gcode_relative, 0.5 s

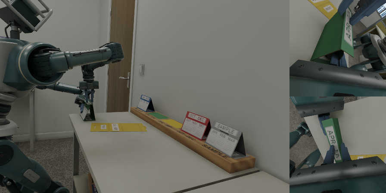R 407 -73 112, 6 -2 -100, 89 -46 7, 21. L 399 -20 33, -58 -66 -49, -82 42 39, 1. Base. Camera -370 -1051 340, 80 58 -15, 59 -80 7

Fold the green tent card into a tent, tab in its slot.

T1 G91 G1 X-17.1 Y8.1 Z-13.3 A-6.3 B-11.8 C0.5 S20.9
T2 G91 G1 X0.0 Y0.0 Z0.0 A0.0 B0.0 C0.0 S0.0
